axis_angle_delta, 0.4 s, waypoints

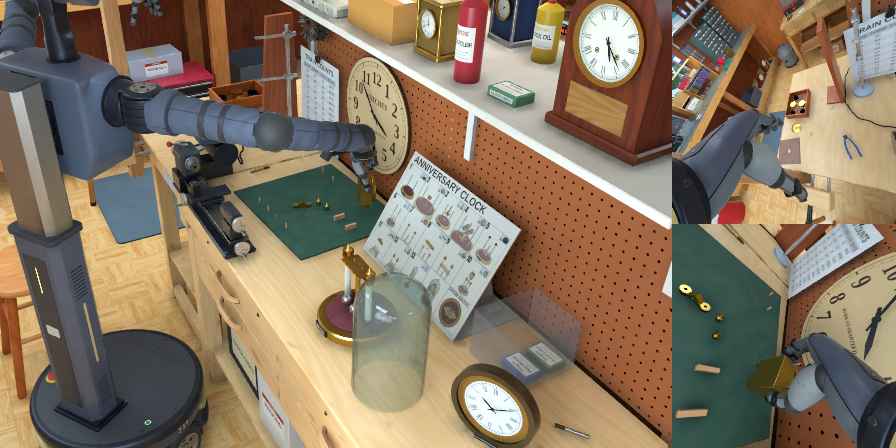R 499 -607 106, 16 -20 -97, 78 62 0, 50, tips 15 14 124, 23 79 126, 6 79 125, -10 41 56, -22 42 51. L 541 175 456, 0 0 -100, -100 0 0, 96, tips 15 12 123, 21 -106 124, 4 -106 125, -13 -107 122, -28 -104 102. Base. Camera -1114 -1381 1111, 74 40 -54, 48 -88 0

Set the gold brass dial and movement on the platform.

right position: 0.0 0.1 2.3; rotation: -0.67 -0.73 0.15 0.1; gripper: 3.5; thumb: 0.1 3.5 -0.9; index: -0.2 -1.9 -0.3; middle: 0.0 -1.8 -0.5; ring: 0.0 0.2 -0.1; little: 0.0 0.0 0.0
left position: -0.1 0.1 0.0; rotation: -0.80 -0.59 0.11 0.1
base: 0.0 0.0 0.0
